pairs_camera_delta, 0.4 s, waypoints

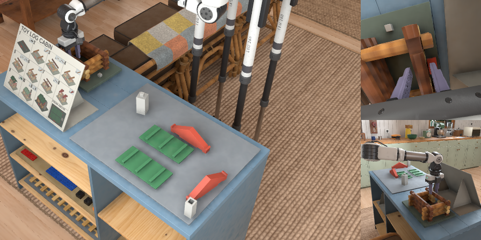R -480 -283 2046, -3 72 69, -63 52 -58, 37. Base. Camera 1360, 5 -71 -70

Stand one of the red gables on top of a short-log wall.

position x=+36 y=-5 z=-40 grip=+3 | base forward=+0 left=+0 turn_left=+0.0
